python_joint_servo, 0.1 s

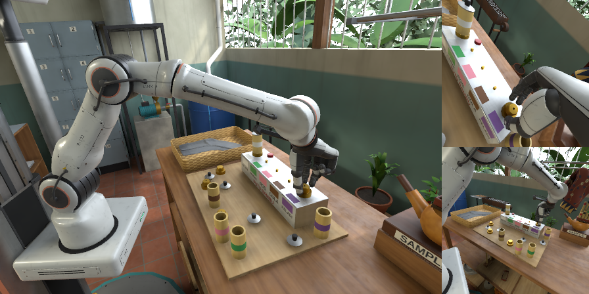R joints 5 31 80 21 61 -89, 745 57 136, 0 -1 -100, 66 75 -1, 40, tips 22 36 176, 34 97 178, 9 97 178, -14 57 94, -30 55 85. Torso joints 434. Base. Camera 518 -566 568, -3 91 -42, 100 0 -7
arm.servo_j([0.090, 0.540, 1.391, 0.369, 1.057, -1.557])
arm.gripper.move(0.040)
arm.move_thumb(0.022, 0.036, 0.176)
arm.move_index(0.034, 0.097, 0.178)
arm.move_middle(0.009, 0.097, 0.178)
arm.move_ring(-0.014, 0.057, 0.094)
arm.move_little(-0.030, 0.055, 0.085)
torso.move(0.434)
base.move(0.000, 0.000, 0.000)

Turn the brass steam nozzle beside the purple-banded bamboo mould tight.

arm.servo_j([0.116, 0.684, 1.168, 0.276, 1.408, -1.936])
arm.gripper.move(0.039)
arm.move_thumb(0.022, 0.036, 0.177)
arm.move_middle(0.008, 0.097, 0.178)
arm.move_ring(-0.014, 0.057, 0.093)
arm.move_little(-0.030, 0.055, 0.084)
